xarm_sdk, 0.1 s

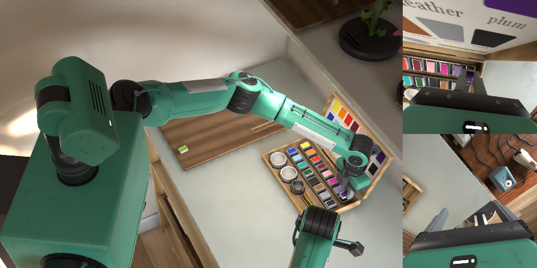R 541 51 237, 0 0 -100, 0 -100 0, 110. L 678 416 48, 1 -1 -100, 53 -85 1, 18. Camera 400 -592 1509, -11 63 -77, 99 12 -4
right.set_servo_cartesian([540.8, 51.0, 237.1, 179.9, 0.1, 0.0])
right.set_gripper_position(850)
left.set_servo_cartesian([677.8, 416.2, 47.9, 179.6, -0.1, 31.9])
left.set_gripper_position(138)

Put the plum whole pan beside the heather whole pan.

right.set_servo_cartesian([540.9, 50.9, 237.2, 179.9, 0.1, 0.0])
left.set_servo_cartesian([678.1, 416.8, 42.3, 179.6, 0.0, 32.4])
left.set_gripper_position(0)
